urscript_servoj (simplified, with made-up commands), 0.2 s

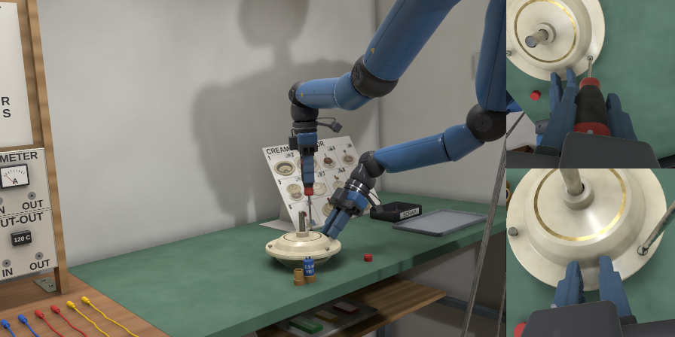R joints 4 2 74 43 -62 -80, 507 -112 64, 34 58 -74, 86 -51 0, 20. L joints -35 44 47 0 -91 69, 569 -123 208, 0 0 -100, 56 -83 -1, 30. Torso joints 838. Base. Camera -80 1169 438, 53 -84 -14, -85 -53 -6
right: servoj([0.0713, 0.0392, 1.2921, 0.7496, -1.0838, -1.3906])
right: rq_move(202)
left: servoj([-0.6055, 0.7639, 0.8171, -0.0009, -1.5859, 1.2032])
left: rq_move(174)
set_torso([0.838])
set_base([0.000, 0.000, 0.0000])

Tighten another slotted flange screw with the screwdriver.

right: servoj([0.0706, 0.0414, 1.2877, 0.7491, -1.0814, -1.3914])
left: servoj([-0.6057, 0.7601, 0.8254, -0.0024, -1.5849, 1.2025])
left: rq_move(254)
set_base([0.000, 0.000, 0.0002])
